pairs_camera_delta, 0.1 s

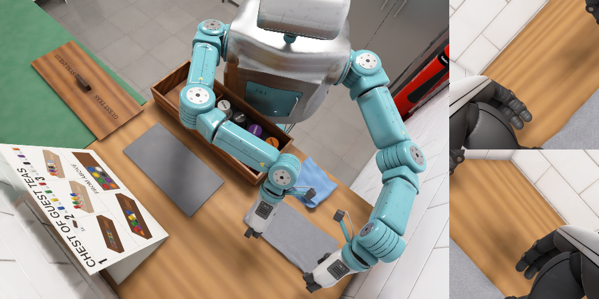R 101 216 747, 0 40 92, -54 77 -33, 36, tips 15 21 124, 21 72 126, 4 72 125. L 249 331 697, 1 41 91, 72 -63 28, 37, tips 15 -21 124, 21 -73 125, 4 -73 125. Base. Camera 844, 3 -43 -90

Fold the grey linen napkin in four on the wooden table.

R: position x=+11 y=-14 z=-6 rotation rx=-1.4 ry=-3.8 rz=-4.9 grip=+5 thumb thumb_x=+0 thumb_y=-2 thumb_z=+0 index index_x=+0 index_y=+2 index_z=+0 middle middle_x=+0 middle_y=+2 middle_z=+0 | L: position x=+13 y=-22 z=-2 rotation rx=-1.6 ry=+0.2 rz=+4.3 grip=+5 thumb thumb_x=+1 thumb_y=+2 thumb_z=+0 index index_x=+0 index_y=-3 index_z=+0 middle middle_x=+0 middle_y=-2 middle_z=+0 | base forward=+0 left=+0 turn_left=+0.0
